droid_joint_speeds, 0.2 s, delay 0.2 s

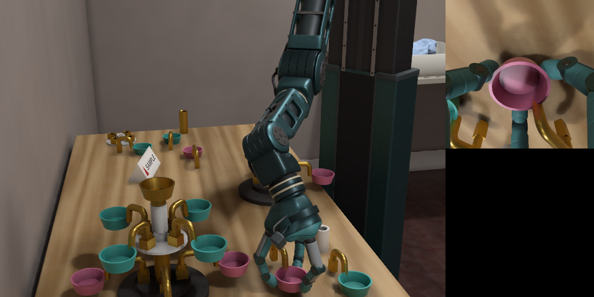R joints -26 33 48 38 -64 108, 509 278 29, 0 0 -100, -8 -100 0, 48, tips 0 -32 152, 28 16 152, -28 16 152. Torso joints 746. Base. Camera 1201 861 598, -63 -69 -34, -73 68 -2

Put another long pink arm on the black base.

[0.25, -0.35, 0.98, 0.02, -0.76, 0.05, 0.78, 0.000, 0.000, 0.000, 0.000, 0.000, 0.000, 0.000, 0.000, 0.000, 0.000, 0.000, 0.000, 0.00]
